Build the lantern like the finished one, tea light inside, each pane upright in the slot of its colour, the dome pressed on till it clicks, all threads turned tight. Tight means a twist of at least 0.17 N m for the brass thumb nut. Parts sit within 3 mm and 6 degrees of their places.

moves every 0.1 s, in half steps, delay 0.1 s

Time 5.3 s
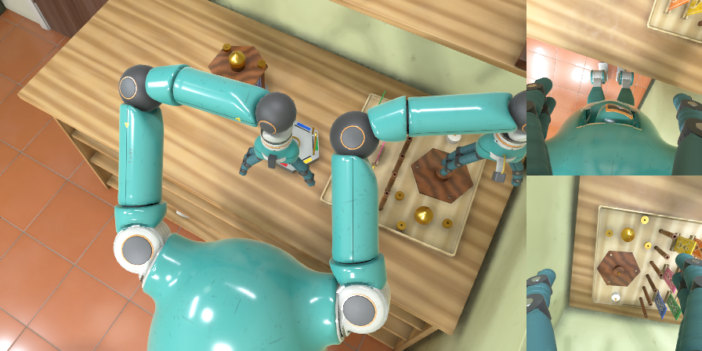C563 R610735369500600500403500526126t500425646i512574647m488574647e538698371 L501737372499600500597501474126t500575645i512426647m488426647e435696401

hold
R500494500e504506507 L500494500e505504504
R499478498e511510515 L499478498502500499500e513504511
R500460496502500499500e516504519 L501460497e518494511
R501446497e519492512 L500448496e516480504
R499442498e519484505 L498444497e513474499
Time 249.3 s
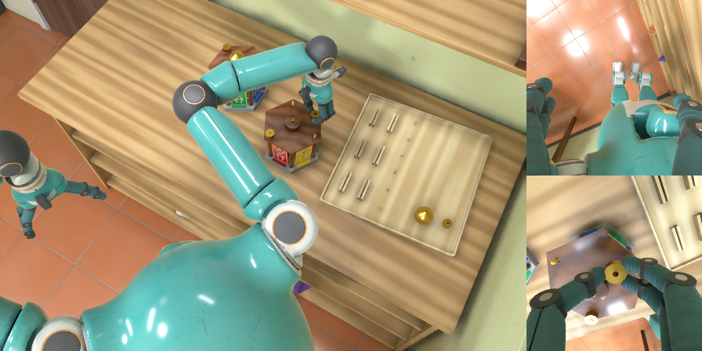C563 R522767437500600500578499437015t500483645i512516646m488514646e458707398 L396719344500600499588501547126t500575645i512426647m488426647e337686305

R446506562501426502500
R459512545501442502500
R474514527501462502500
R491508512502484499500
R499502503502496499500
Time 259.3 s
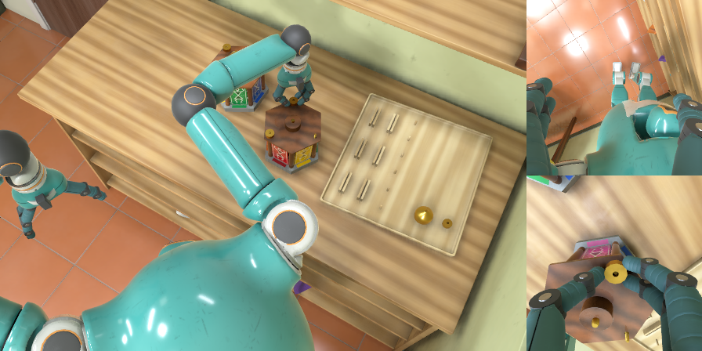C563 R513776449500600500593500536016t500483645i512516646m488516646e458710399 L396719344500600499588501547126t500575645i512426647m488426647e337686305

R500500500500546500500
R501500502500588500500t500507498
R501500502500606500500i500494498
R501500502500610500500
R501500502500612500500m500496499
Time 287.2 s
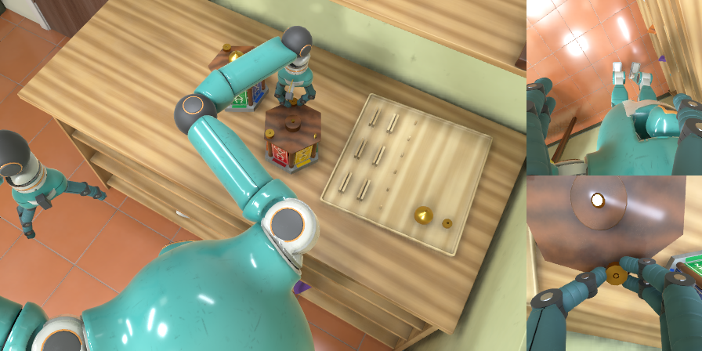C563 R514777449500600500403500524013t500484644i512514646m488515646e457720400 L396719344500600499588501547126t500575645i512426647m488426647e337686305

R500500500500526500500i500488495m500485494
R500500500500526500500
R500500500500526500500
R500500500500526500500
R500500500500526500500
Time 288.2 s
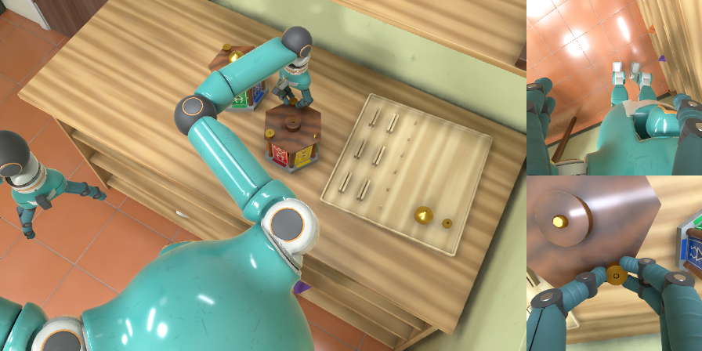C563 R514777449499600500424500565012t500485644i512514646m488515646e457721400 L396719344500600499588501547126t500575645i512426647m488426647e337686305

R500500500500508500500
R500500500500510500500
R500500500500510500500
R500500500500510500500
R500500500500508500500
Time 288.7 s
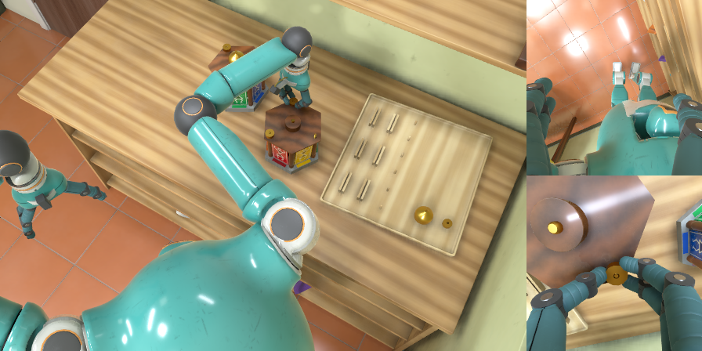C563 R514777449499600500430499572012t500485644i512514646m488515646e457721400 L396719344500600499588501547126t500575645i512426647m488426647e337686305

R500500500500508500500
R500500500499510498500
R500500500499510498500
R500500500500510500500e502492499
R500500500500510500500
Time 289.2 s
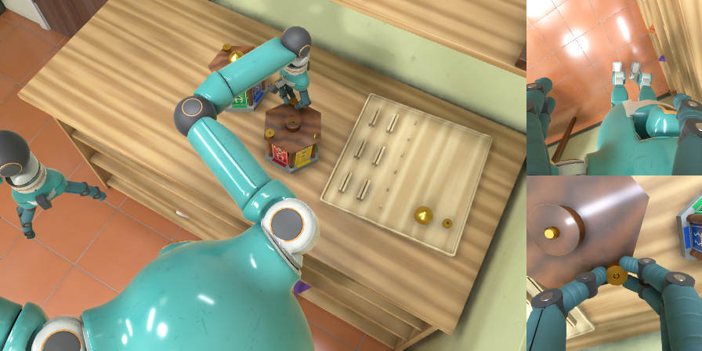C563 R514777448500600500436500577012t500485644i512513646m488515646e457721400 L396719344500600499588501547126t500575645i512426647m488426647e337686305

R501500502500510500500
R501500502500510500500t500518492m500484493
R501500502500510500500
R500500500500510500500
R500500500500508500500
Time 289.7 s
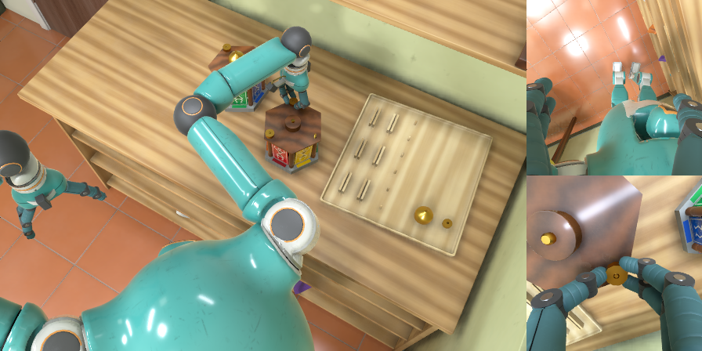C563 R514777448500600500442500582012t500485644i512513645m488515646e457721399 L396719344500600499588501547126t500575645i512426647m488426647e337685305

R501500502500508500500
R501500502500510500500
R501500502500510500500
R501500502500510500500
R500500500500510500500
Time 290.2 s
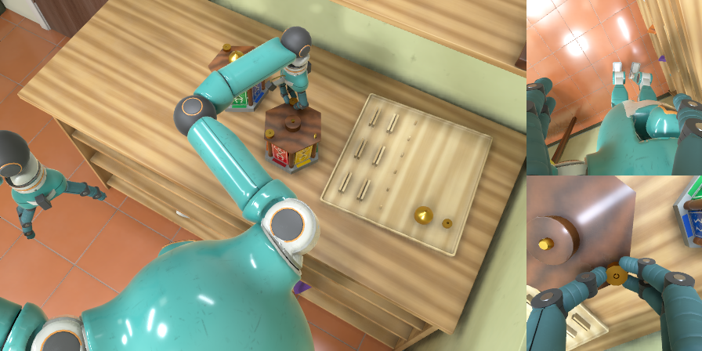C563 R514777448500600500449500586012t500485644i512513645m488515646e457721400 L396719344500600499588501547126t500575645i512426647m488426647e337685305

R500500500500510500500
R501500502500510500500
R501500502500510500500
R501500502500510500500
R501500502500510500500
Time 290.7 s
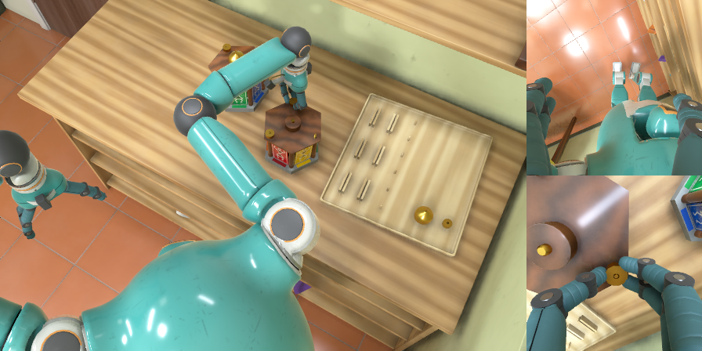C563 R514777448500600500456500590012t500485645i512513645m488515646e457721400 L396719344500600499588501547126t500575645i512426647m488426647e337685305

R501500502500510500500
R501500502500510500500
R501500502500510500500
R501500502500516500500i500490496
R501500502500522500500
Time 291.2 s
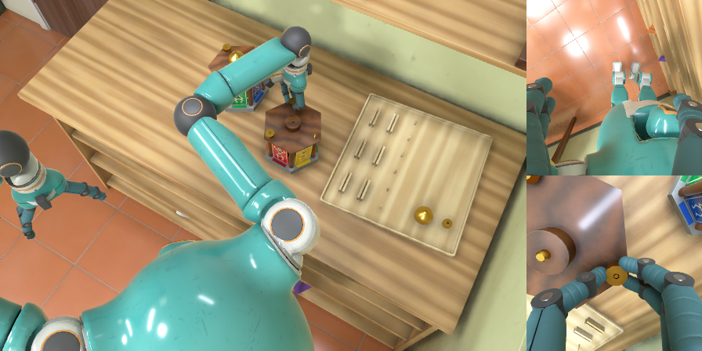C563 R514777448500600500467500594012t500484645i512513645m488515646e457721400 L396719344500600499588501547126t500575645i512426647m488426647e337685305

R500500500500520500500
R500500500500514500500
R503500501500512500500
R500500500500498500500
hold
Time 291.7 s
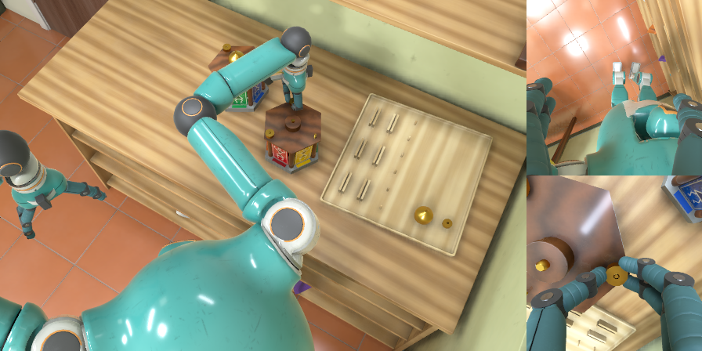C563 R514777448500600500474500597012t500485645i512513645m488516646e457721399 L396719344500600499588501547126t500575645i512426647m488426647e337685305

hold
hold
hold
R500500500500506500500
R500500500500512500500
R500500500500514500500
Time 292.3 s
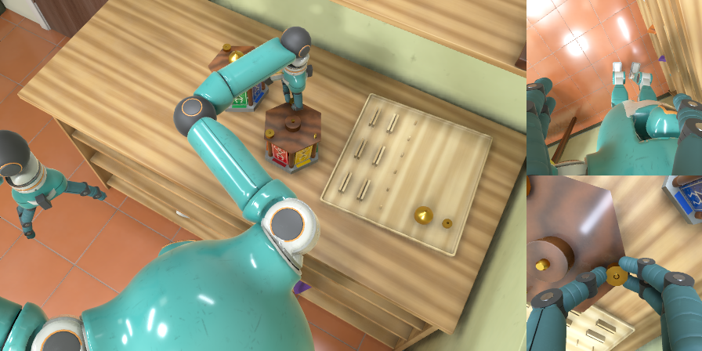C563 R514777448500600500477500597012t500485645i512513645m488516646e457722399 L396719344500600499588501547126t500575645i512426647m488426647e337685305

R500500500500514500500
R500500500500514500500
R500500500500514500500
R500500500500512500500m500482492
R500500500500496500500
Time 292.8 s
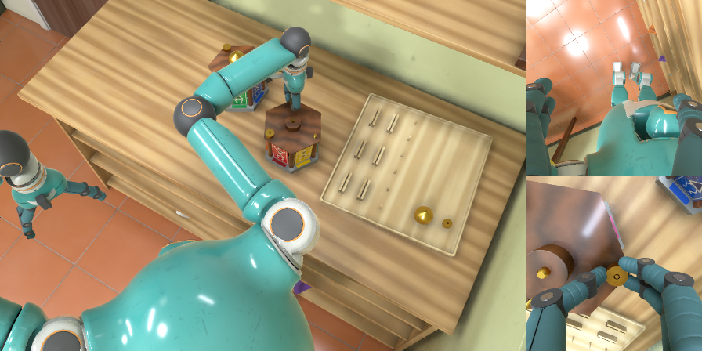C563 R513777448500600500488500599013t500485645i512513645m488516646e457722399 L396719344500600499588501547126t500575645i512426647m488426647e337685305

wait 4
Rt500509497i500495499m500491497
Rt500501500i500499500m500499500
R500500500500500500500t500499500i500501500m500501500
Rt500497500i500503500m500502500
Rt500497500i500504500m500503500
Rt500494500i500508500m500506500
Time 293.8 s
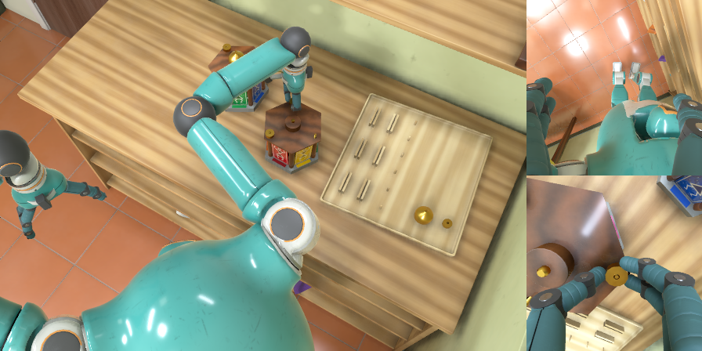C563 R513777448500600500484500599018t500482645i512515646m488519646e457722399 L396719344500600499588501547126t500575645i512426647m488426647e337685305

Rt500493500i500509500m500507500
Rt500492500m500503500
Rt500494500m500501500
Rt500496500i500501500
R500490500
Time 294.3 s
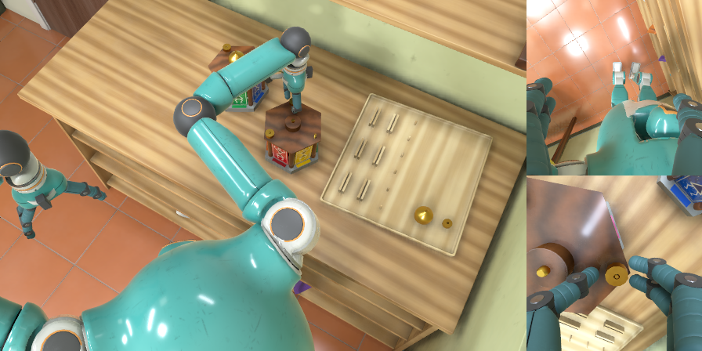C563 R514777448500600500484500599034t500473645i512524646m488524646e457722399 L396719344500600499588501547126t500575645i512426647m488426647e337685305

R500468500t500499501i500500501
R503456498500496500500t500502500
R511456491500488500500t500503500
R528470477500478500500
R553488460500466500500
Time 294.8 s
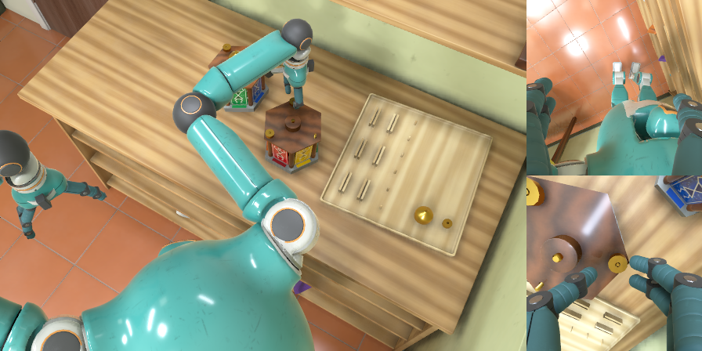C563 R516768446500600500475500597033t500474645i512524647m488524646e458716400 L396719344500600499588501547126t500575645i512426647m488426647e337685305

R575504442500456500500
R589514430500448500500e534490522
R593518425499444498500e543490526
R595520424499442498500e552492530
R595522424499442498500
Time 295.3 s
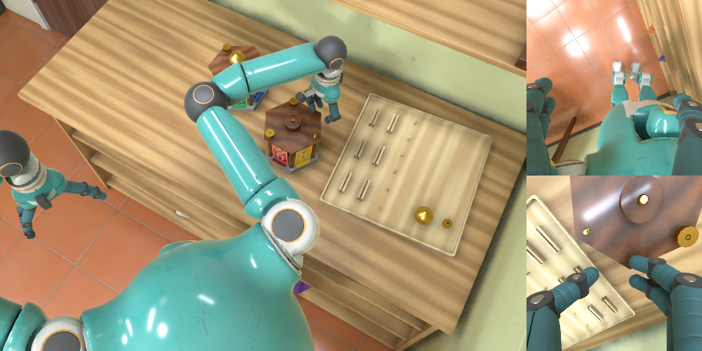C563 R540771428500600500434499575032t500475645i512524647m488524646e468714406 L396719344500600499588501547126t500575645i512426647m488426647e337685305

R596524426499440498500
R594524427499442498500
R593524425500442500500
R593526425499442498500
R596526426499440498500
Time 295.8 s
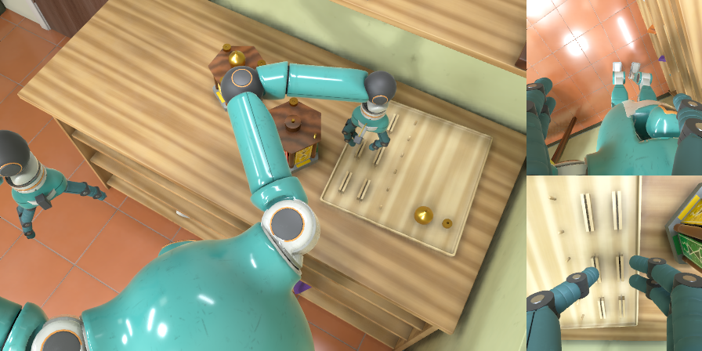C563 R565778408499600500405499530032t500475645i512524647m488524646e491714415 L396719344500600499588501547126t500575645i512426647m488426647e337685305

R595524424499440498500e611498512
R593524425500442500500
R595524424499442498500
R594524427499442498500
R591524426499442498500
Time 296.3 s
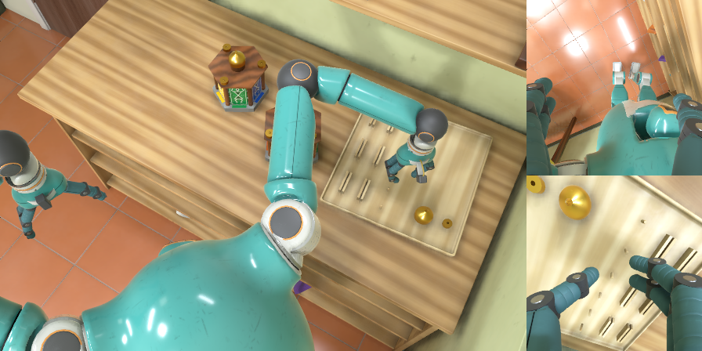C563 R589784389500600500402500482032t500475645i512524647m488524646e523714415 L396719344500600499588501547126t500575645i512426647m488426647e337685305

R590524427499444498500
R580526435500450500500
R567532447500456500500
R550536462501464497500
R537536472501470497500
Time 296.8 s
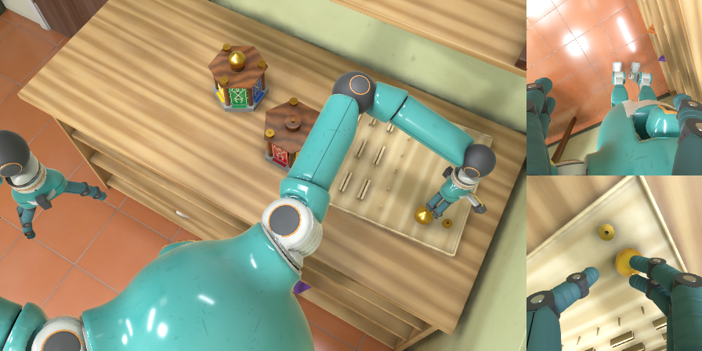C563 R611793372499600500422500437032t500475645i512524647m488524646e548715406 L396719344500600499588501547126t500575645i512426647m488426647e337686305

R524526481499480498500
R509512492
hold
hold
R499510498500500500500t500502500i500498499m500498500
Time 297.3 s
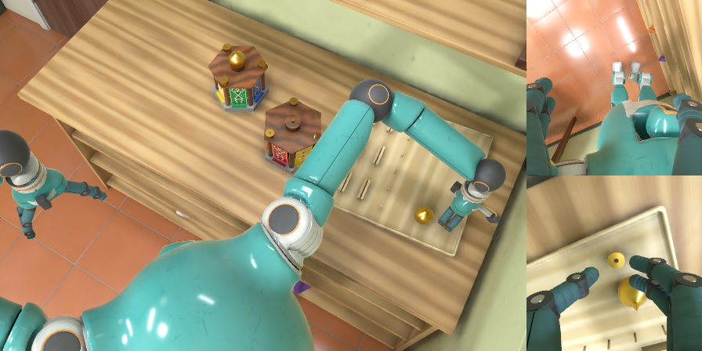C563 R614797369500600500428500430032t500475645i512524647m488524646e552716404 L396719344500600499588501547126t500575645i512426647m488426647e337685305

R499522498t500505499i500495499m500497500
R499534498t500502500i500498499m500498500
R497540499t500506498i500494499m500495499
R500536500t500499501i500501501m500500501
R502524499i500501501
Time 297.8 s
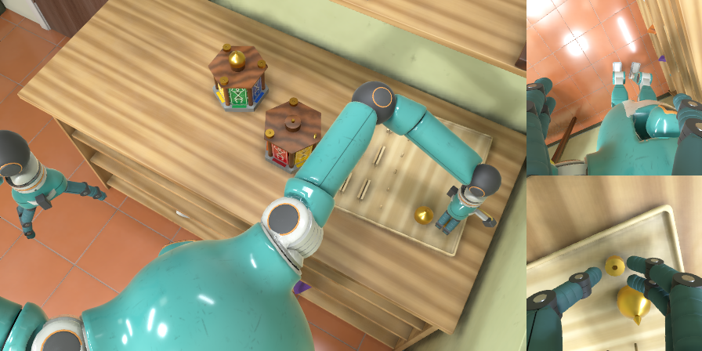C563 R614805369500600500428500430023t500480644i512520646m488520646e554717403 L396719344500600499588501547126t500575645i512426647m488426647e337685305

R500512500m500502501
Ri500501500m500501500
hold
hold
Rt500506500i500495500m500494500
Rm500495500
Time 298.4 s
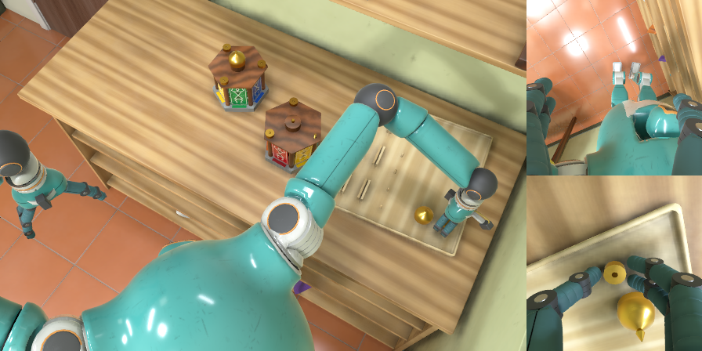C563 R614807369500600500428500430026t500478646i512521647m488521647e554718402 L396719344500600499588501547126t500575645i512426647m488426647e337685305

Ri500495500m500495500
Rt500506500i500495500m500494500
Rt500501500i500495500m500499500
Rt500503499i500498499m500497499
Rt500509496i500494497m500493497
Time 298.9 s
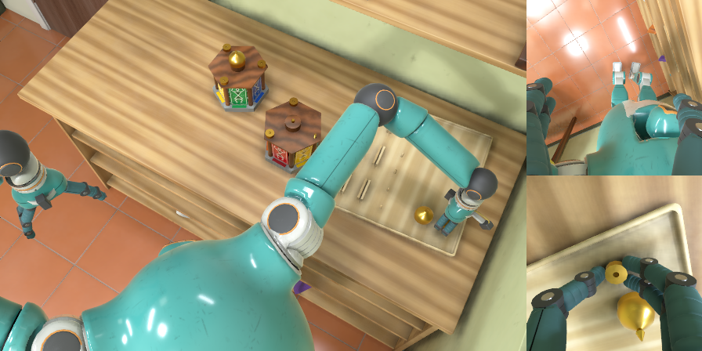C563 R614807369500600500428500430018t500482647i512516647m488517648e554718402 L396719344500600499588501547126t500575645i512426647m488426647e337685305

Rt500515494i500491496m500489496
R500488500t500512495i500493497m500491497
R500468500i500493498
R493450504500492500500
R481440511500478500500m500490497
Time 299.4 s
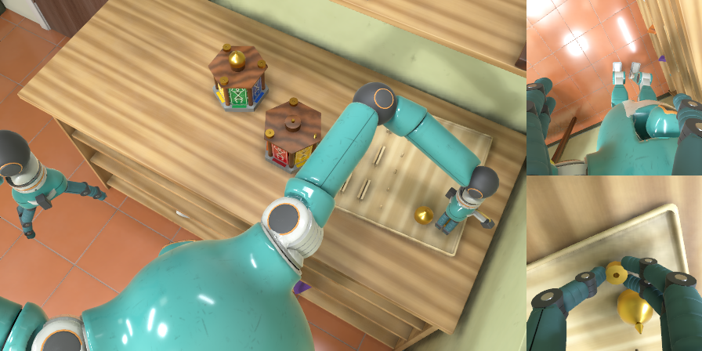C563 R614802369500600500429500430015t500484645i512516646m488517647e552716404 L396719344500600499588501547126t500575645i512426647m488426647e337685305

R464440521500466500500t500511496i500492497m500490496
R448448530500460500500t500513495i500490497m500488496
R432456542500456500500t500514494i500489496m500487495
R415464552498450501500t500515494
R402470559498444501500m500487495
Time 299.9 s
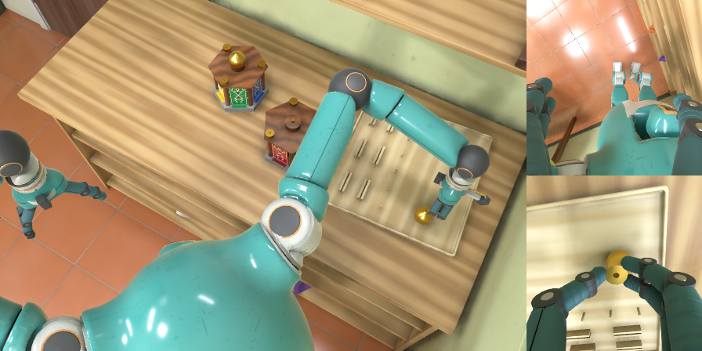C563 R600788377501600500457500410015t500484645i512515646m488517647e532712412 L396719344500600499588501547126t500575645i512426647m488426647e337685305

R396470560501442502500
R396470560501442502500
R396470560498442501500
R399470561498444501500t500512495i500491497m500488496
R399470561499444503500t500510496i500493497m500490496
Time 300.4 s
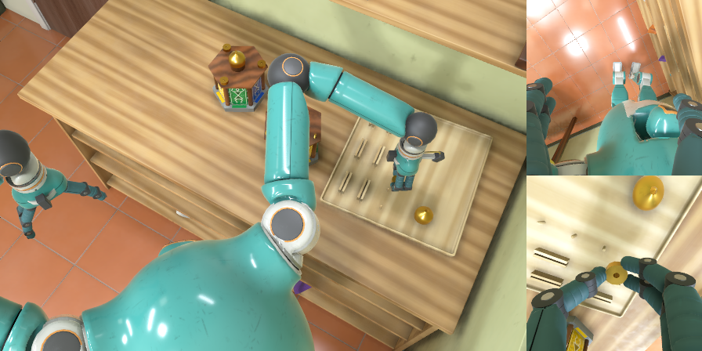C563 R570779395501600500516500401015t500484645i512515646m488517647e498706414 L396719344500600499588501547126t500575645i512426647m488426647e337685305

R397470562499442503500
R396470560500442500500
R396470560500444500500i500493498
R397470562499444503500
R402474559499446503500
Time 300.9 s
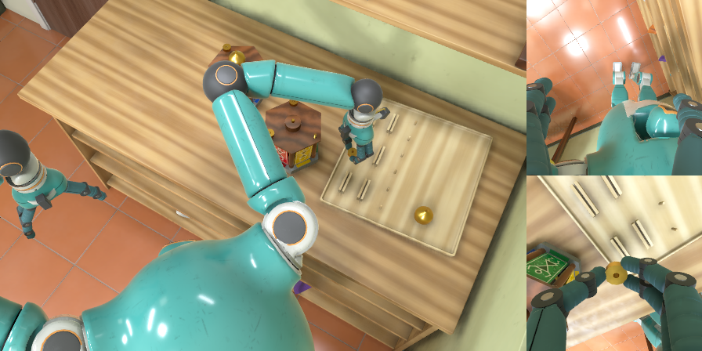C563 R541770411500600500565500424015t500484645i512515646m488517647e467701402 L396719344500600499588501547126t500575645i512426647m488426647e337685305

R412482551500452500500
R433492539501462502500
R460504523501476502500
R482510513501488502500
hold
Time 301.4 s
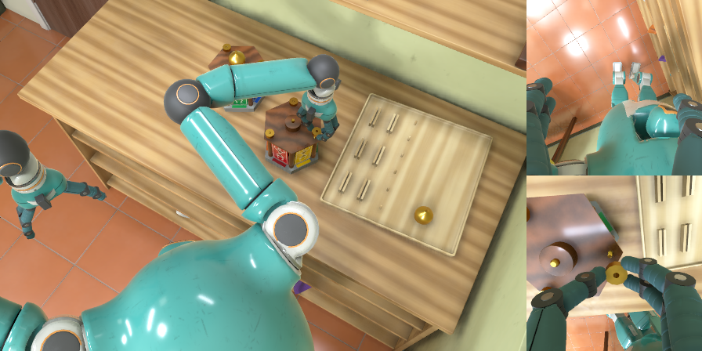C563 R526769420500600500584500446015t500484645i512515646m488517647e456701394 L396719344500600499588501547126t500575645i512426647m488426647e337685305

hold
R500500500500500500500
hold
hold
R502504503
R503508505
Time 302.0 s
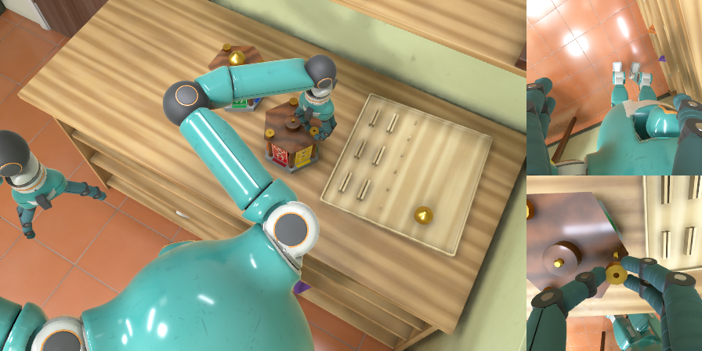C563 R526770421500600500585500447015t500484645i512515646m488517647e456702394 L396719344500600499588501547126t500575645i512426647m488426647e337685305

R504508507
R503508505
R502508503
R502508503499500503500
R502510503
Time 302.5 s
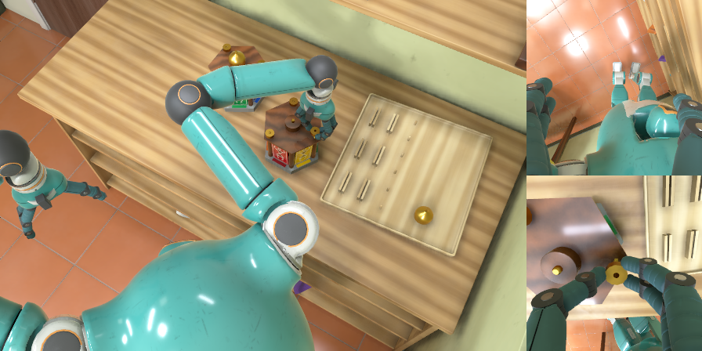C563 R526772422499600500585501447015t500484645i512515646m488517647e457703396 L396719344500600499588501547126t500575645i512426647m488426647e337685305

R501510502500500500500
R500510500
R499510498
R499510498t500511496i500492497
R500510500t500510496i500493497
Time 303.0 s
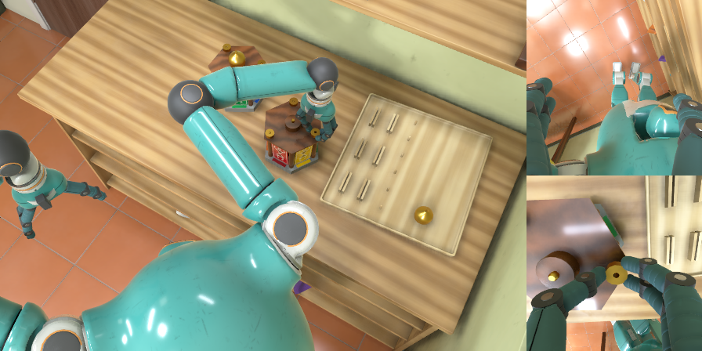C563 R527774422499600500585500447015t500484645i512515646m488517647e458705397 L396719344500600499588501547126t500575645i512426647m488426647e337685305

R500510500
R500508500
Rt500511496i500492498
Rt500513495i500491497m500489496
R500500500t500515494i500490496m500487495
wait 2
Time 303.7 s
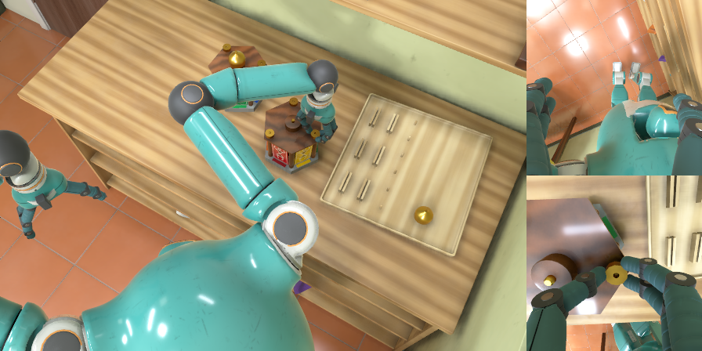C563 R527776422499600500585500447015t500484645i512515646m488517646e458705397 L396719344500600499588501547126t500575645i512426647m488426647e337686305

Ri500490497
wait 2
R499500498500546500500t500510496i500493498m500490497
R500500500500590500500
R500502500500606500500t500511496
R500502500500608500500t500513495i500492497m500489496
R502502499498608501500t500514494i500490496m500487495
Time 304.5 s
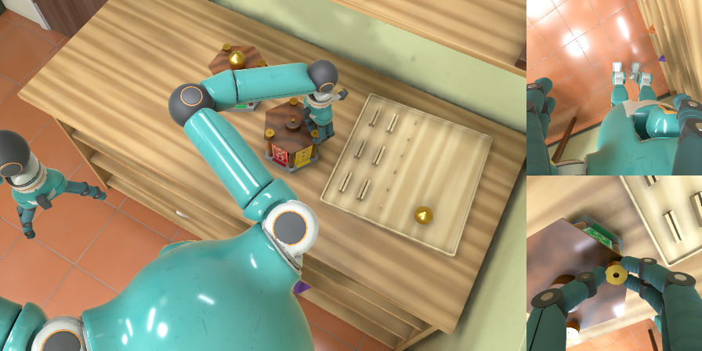C563 R527776422500600500527500404015t500484645i512515646m488517646e457709398 L396719344500600499588501547126t500575645i512426647m488426647e337685305

R499502498498608501500t500515494
R499500498500610500500e498510501
R499500498500608500500
R499500498500608500500
R499502498500608500500
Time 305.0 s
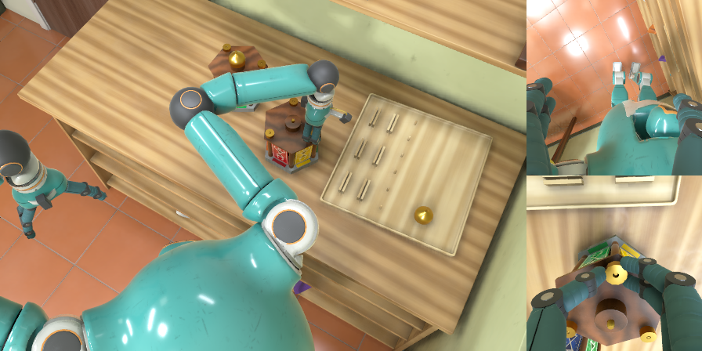C563 R527776422499600500441500419014t500484645i512514646m488516646e457713398 L396719344500600499588501547126t500575645i512426647m488426647e337686305

R499502498500608500500
R498500497498608501500
R496500498498610501500e500506500
R497502499500608500500
R497502499500608500500
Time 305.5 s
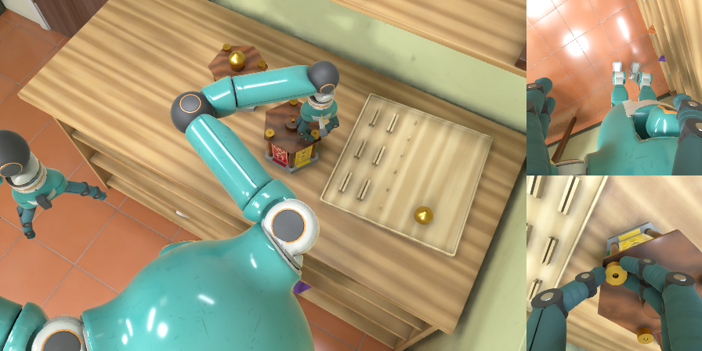C563 R527776422499600500400499507014t500483645i512514646m488516646e456717398 L396719344500600499588501547126t500575645i512426647m488426647e337685305

R497500499500608500500
R497500499500608500500
R497502499500608500500e499506498
R497502499498608501500
R497500502498610501500
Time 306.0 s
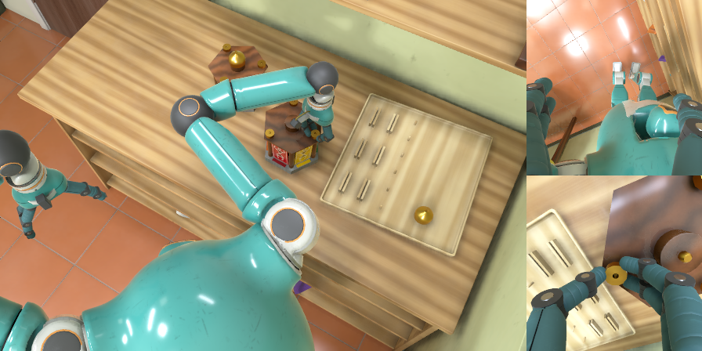C563 R527776421500600500453500588014t500484645i512514646m488516646e456719398 L396719344500600499588501547126t500575645i512426647m488426647e337685305

R498502501500608500500
R498502501500608500500
R498500501500610500500
R498502501500610500500
R498502501500608500500e500504500
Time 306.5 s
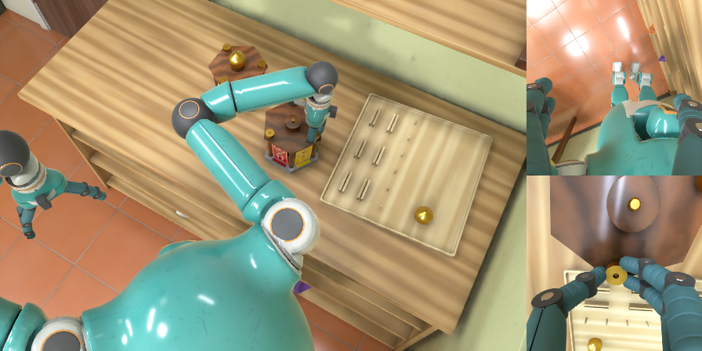C563 R527776422499600500550500587014t500484645i512514646m488516646e456723398 L396719344500600499588501547126t500575645i512426647m488426647e337685305

R498500501498602501500
R498502501498562501500
R500502500500522500500
hold
hold
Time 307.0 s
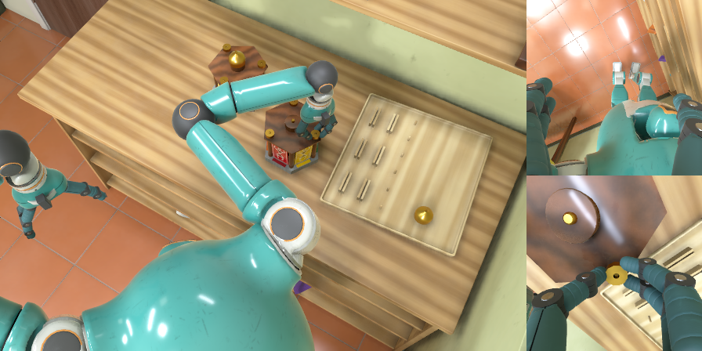C563 R527776422499600500590501544014t500484645i512514646m488517646e456723399 L396719344500600499588501547126t500575645i512426647m488426647e337685305

R500500500t500507497i500496499m500493498
Rt500499500i500499500m500499500
R499498498t500498500i500501500m500501500
R499498498500492500500t500498500i500503500m500503500
R501498497500452500500t500497500i500504500m500503500
R502498499500406500500e500488500
R502498499500384500500
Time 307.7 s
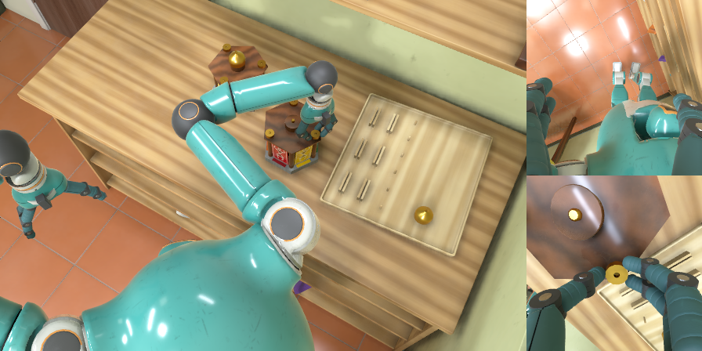C563 R527776421499600500576501565021t500481645i512519646m488520647e456722399 L396719344500600499588501547126t500575645i512426647m488426647e337685305

R500500500500382500500t500498500m500500499
R502500499500380500500i500501500m500500499
R502500499500380500500m500501500e502486499
R503500501501382502500i500502500m500501501
R501500502501380502500
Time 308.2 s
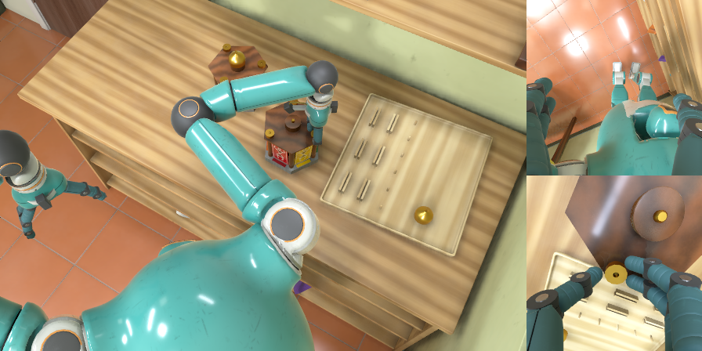C563 R527775421499600500465500594025t500478646i512520646m488521646e456719399 L396719344500600499588501547126t500575645i512426647m488426647e337685305

R501500502502380499500e500488500
R501500502502380499500
R500500500500382500500
R501498502500382500500e502484499
R501500502500380500500
